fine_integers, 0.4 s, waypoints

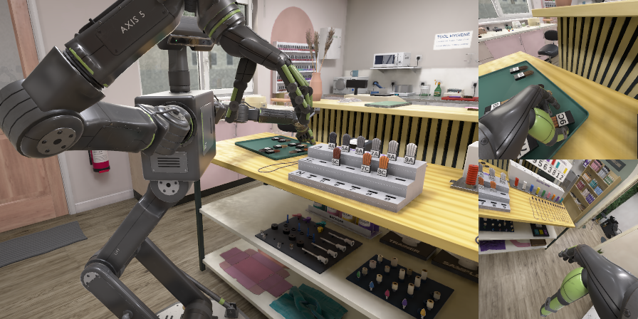R 289 -423 352, 0 0 -100, 100 0 0, 96, tips 15 -12 123, 21 106 124, 4 106 125, -13 107 122, -28 104 102. L 523 689 43, 53 13 -84, 23 -97 0, 24, tips 14 -20 124, 15 -74 125, 7 -44 74, -10 -40 66, -22 -39 60. Base. Camera 297 -912 421, -10 95 -28, 99 10 -2
28877,-42257,35157,-22205,-22205,3,9600,1494,-1203,12306,2112,10565,12424,394,10633,12532,-1255,10668,12163,-2815,10436,10223,52328,68941,4313,-29279,-3415,-8663,2395,1436,-2015,12387,1490,-7421,12516,655,-4399,7397,-975,-4011,6588,-2163,-3910,5965,0,0,0

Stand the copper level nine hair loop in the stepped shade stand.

28874,-42231,35166,-22202,-22203,0,9600,1492,-1200,12307,2112,10562,12425,393,10631,12533,-1256,10666,12164,-2816,10434,10224,52066,69507,2479,-29365,-3463,-8639,2419,1457,-2079,12390,1487,-7416,12513,654,-4403,7411,-977,-4025,6591,-2147,-3908,5969,0,2,0
